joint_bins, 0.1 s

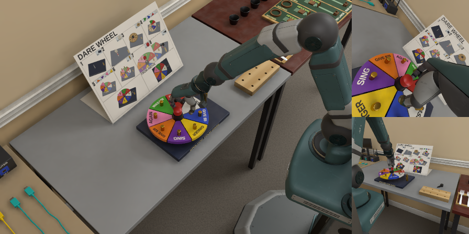R joints -3 20 121 5 0, 569 42 109, -5 -1 -100, 100 6 -5, 30, tips 14 17 124, 13 81 125, 6 44 74. Torso joints 566. Base. Camera 158 861 1224, 29 -55 -78, -88 -47 -1

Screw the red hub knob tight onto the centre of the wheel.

129 127 130 128 129 39 128 128 128 128 128 128 128 128 128 128 128 128 128
